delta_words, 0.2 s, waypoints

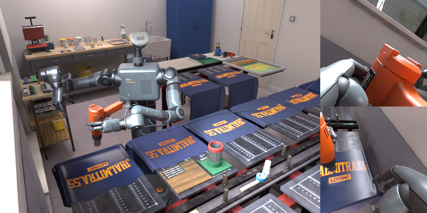R -552 625 1270, 33 92 23, -19 31 -93, 71, tips 17 -13 122, 29 105 124, 6 44 75, -13 40 67. L -355 655 1145, -80 27 53, 58 18 79, 74, tips 17 -5 124, 28 -100 125, 6 -92 125, -14 -43 56. Base. Camera 937, -1 44 90, 100 2 0

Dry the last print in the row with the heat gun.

R right 1 up 1 away 1 tipaway 0 close 1t500500500i500500501m500501500r500500500 L left 12 up 10 near 3 tipnear 1 ccw 2 close 15t509452489i502514503m497525496r500500500 B500500500
